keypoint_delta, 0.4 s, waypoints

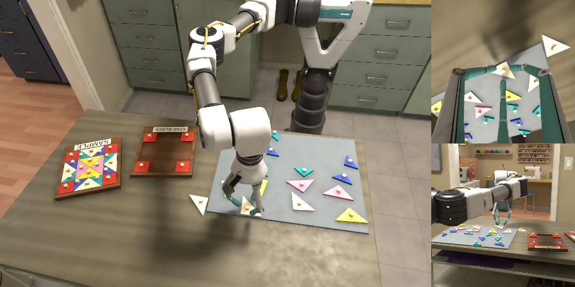R 40 716 428, 0 100 0, -37 0 93, 37, tips 0 -25 199, 21 12 199, -22 13 199. Base. Camera 758, -5 73 68, 100 7 0

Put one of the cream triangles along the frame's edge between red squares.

R499516500494499517508499483t500508500i493496500m507496500 B500500500
